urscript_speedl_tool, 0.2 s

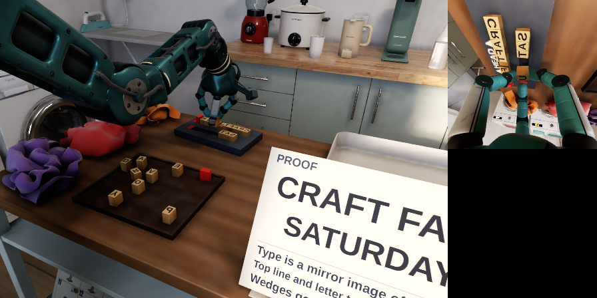R -24 327 802, -16 94 30, -88 0 -47, 19, tips 0 -19 153, 18 10 152, -12 7 150. Base. Camera 406, 1 47 88, 100 -2 0

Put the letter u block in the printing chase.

speedl(in_tool([0.019, -0.006, 0.067, 0.02, -0.01, -0.05]), a=5)
rq_move(248)
set_thumb([0.000, 0.000, 0.000])
set_index([0.000, 0.000, 0.000])
set_middle([0.000, 0.000, 0.000])
set_base([0.000, 0.000, 0.00])
